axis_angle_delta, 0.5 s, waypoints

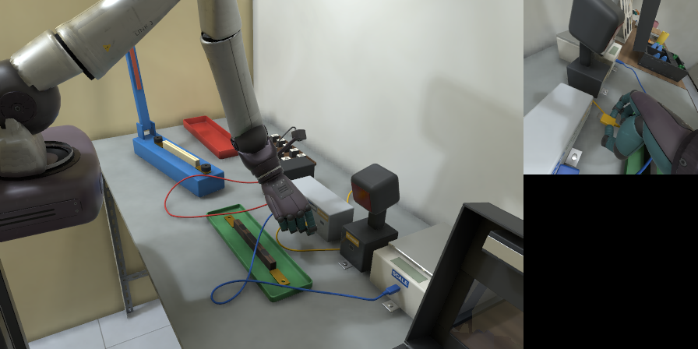R 554 -48 40, 31 3 -95, 2 -100 -2, 6, tips 18 33 106, 18 61 108, 6 45 62, -10 44 55, -23 43 50. Base. Camera 127 -727 583, 38 80 -46, 90 -43 0

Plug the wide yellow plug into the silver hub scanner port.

position: 0.5 0.1 -0.9; rotation: 0.18 -0.64 0.75 0.2; gripper: 0.0; thumb: 0.0 1.1 -0.6; index: 0.2 -1.1 -0.6; middle: 0.0 0.0 0.0; ring: 0.0 0.0 0.0; little: 0.0 0.0 0.0
base: 0.0 0.0 0.0
